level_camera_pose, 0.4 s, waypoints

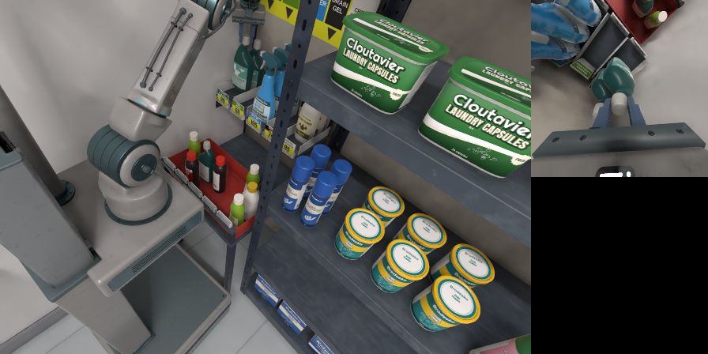R -8 454 1075, -1 98 20, -100 0 -9, 27. Base. Camera 1000, 11 75 66, 99 -14 0
R498614519499598520400500491027 B500500500

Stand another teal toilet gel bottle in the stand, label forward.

R499621520499598520400500491000
